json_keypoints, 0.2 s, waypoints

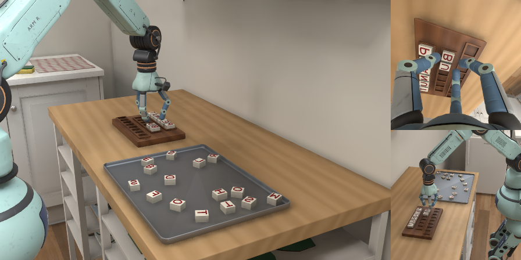R 479 294 957, -1 0 -100, -98 22 1, 32, tips 0 -42 147, 13 8 147, -13 8 147. Base. Camera 1 -952 1377, 43 84 -33, 89 -46 -1
{"arm": {"points": [479.7, 294.2, 1076.8, 504.3, 288.3, 956.7, 453.6, 299.8, 957.0], "thumb": [0.0, -41.6, 146.9], "index": [13.0, 7.6, 146.6], "middle": [-13.1, 7.7, 146.7]}, "base": [0.0, 0.0, 0.000]}

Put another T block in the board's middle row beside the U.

{"arm": {"points": [472.6, 247.5, 1077.8, 494.4, 235.0, 957.7, 449.3, 260.3, 958.0], "thumb": [0.0, -41.7, 146.8], "index": [12.6, 7.6, 146.5], "middle": [-13.2, 7.7, 146.7]}, "base": [-0.2, -0.2, 0.000]}
